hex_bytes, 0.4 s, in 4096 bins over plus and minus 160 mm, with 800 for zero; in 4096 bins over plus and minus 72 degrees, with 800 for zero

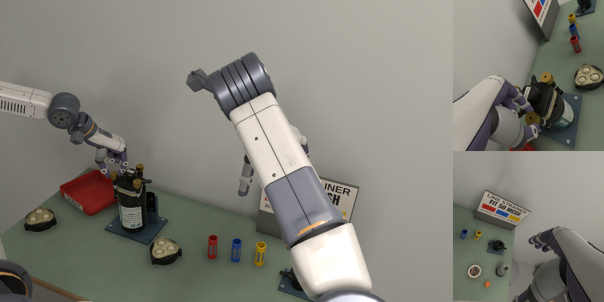R 91 402 592, 0 100 0, 67 0 74, 96, tips 15 -12 123, 21 106 124, 4 106 125, -13 107 122, -28 104 102. L -273 669 961, 0 100 -1, -93 -1 -37, 7, tips 14 -31 124, 16 -61 125, 7 -45 63, -10 -43 56, -22 -42 51. Camera 875, 3 52 86, 100 -6 0

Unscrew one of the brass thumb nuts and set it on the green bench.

7FF8008008008008000008008008008008008008008008008008008008008008008037F67FF80280344CFFF80681380D7FA7EE814800800800800800800800800800
